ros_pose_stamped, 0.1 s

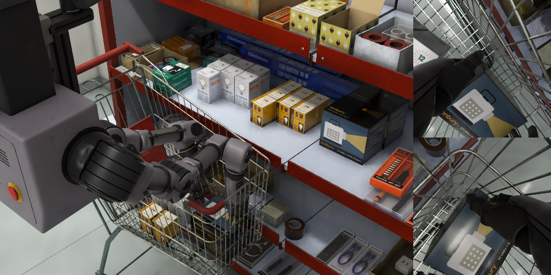R 575 -56 222, -6 67 -74, -8 -74 -66, 43, tips 68 88 87, 30 139 101, 5 153 103, -20 140 103, -43 118 90. L 597 1 233, -2 -93 -38, -3 -38 93, 28, tips 56 -104 74, 30 -140 101, 5 -153 102, -20 -145 97, -44 -119 89. Base. Camera -451 -921 1417, 60 55 -57, 66 -75 -3
right_pose: {position: {x: 0.5750, y: -0.0558, z: 0.2219}, orientation: {x: -0.933, y: 0.029, z: 0.041, w: 0.356}}
right_gripper: {position: 0.0431}
right_thumb: {thumb_x: 0.0684, thumb_y: 0.0880, thumb_z: 0.0866}
right_index: {index_x: 0.0298, index_y: 0.1394, index_z: 0.1012}
right_middle: {middle_x: 0.0050, middle_y: 0.1527, middle_z: 0.1028}
right_ring: {ring_x: -0.0195, ring_y: 0.1396, ring_z: 0.1029}
right_little: {little_x: -0.0433, little_y: 0.1180, little_z: 0.0898}
left_pose: {position: {x: 0.5965, y: 0.0012, z: 0.2326}, orientation: {x: 0.830, y: -0.016, z: -0.001, w: 0.558}}
left_gripper: {position: 0.0282}
left_thumb: {thumb_x: 0.0562, thumb_y: -0.1037, thumb_z: 0.0744}
left_index: {index_x: 0.0299, index_y: -0.1405, index_z: 0.1006}
left_middle: {middle_x: 0.0050, middle_y: -0.1534, middle_z: 0.1018}
left_ring: {ring_x: -0.0201, ring_y: -0.1446, ring_z: 0.0973}
left_little: {little_x: -0.0436, little_y: -0.1193, little_z: 0.0890}
base: {forward: 0.0000, left: 0.0000, turn_left: 0.000}

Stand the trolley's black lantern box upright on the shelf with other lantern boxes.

right_pose: {position: {x: 0.5750, y: -0.0472, z: 0.2234}, orientation: {x: -0.925, y: 0.033, z: 0.042, w: 0.376}}
right_gripper: {position: 0.0411}
right_thumb: {thumb_x: 0.0684, thumb_y: 0.0880, thumb_z: 0.0867}
right_index: {index_x: 0.0298, index_y: 0.1374, index_z: 0.1032}
right_middle: {middle_x: 0.0050, middle_y: 0.1502, middle_z: 0.1062}
right_ring: {ring_x: -0.0191, ring_y: 0.1397, ring_z: 0.1028}
right_little: {little_x: -0.0429, little_y: 0.1182, little_z: 0.0898}
left_pose: {position: {x: 0.5944, y: 0.0020, z: 0.2286}, orientation: {x: 0.831, y: -0.017, z: 0.000, w: 0.557}}
left_gripper: {position: 0.0284}
left_thumb: {thumb_x: 0.0560, thumb_y: -0.1041, thumb_z: 0.0746}
left_index: {index_x: 0.0301, index_y: -0.1430, index_z: 0.0971}
left_ring: {ring_x: -0.0199, ring_y: -0.1446, ring_z: 0.0973}
left_little: {little_x: -0.0445, little_y: -0.1216, little_z: 0.0857}
base: {forward: 0.0000, left: 0.0002, turn_left: 0.000}
